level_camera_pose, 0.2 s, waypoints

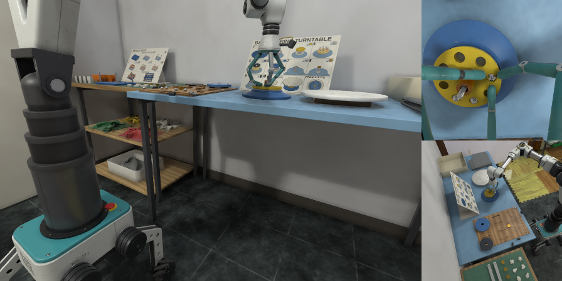R 218 75 820, 0 100 0, -89 0 -45, 23, tips 0 -18 167, 15 9 167, -16 9 167. Base. Camera 879, 1 33 94, 100 -2 0
R555519455500600500411500455023t500500500i500500500m500500500 B500500500

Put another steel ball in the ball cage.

R555519455500600500411500455027t500498500i502501500m498501500
